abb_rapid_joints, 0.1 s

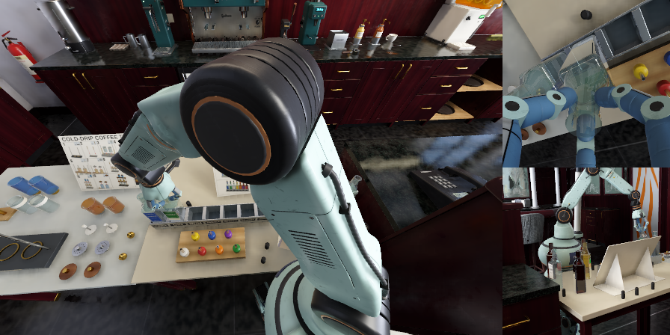R joints -39 24 102 -10 37 -146, 430 332 1021, 19 10 -98, -96 -19 -21, 21, tips 0 -19 146, 16 8 145, -16 9 145. Torso joints 305. Base. Camera 40 179 1552, 58 -26 -77, -41 -91 0
MoveAbsJ [-38.6,24.4,101.7,-9.6,37.5,-146.2], vmax, fine, tool0;
g_MoveTo 21.1;
Set_thumb [0.0,-19.1,146.0];
Set_index [16.1,8.2,145.0];
Set_middle [-16.3,8.7,145.4];
Set_torso [304.6];
Set_base [0.0,0.0,0.0];

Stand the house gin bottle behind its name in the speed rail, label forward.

MoveAbsJ [-37.0,32.2,90.4,-4.8,47.3,-151.5], vmax, fine, tool0;
g_MoveTo 6.5;
Set_thumb [-1.0,5.7,131.2];
Set_index [-6.2,-6.8,130.5];
Set_middle [8.7,-10.4,126.4];
Set_base [-0.2,0.1,0.0];
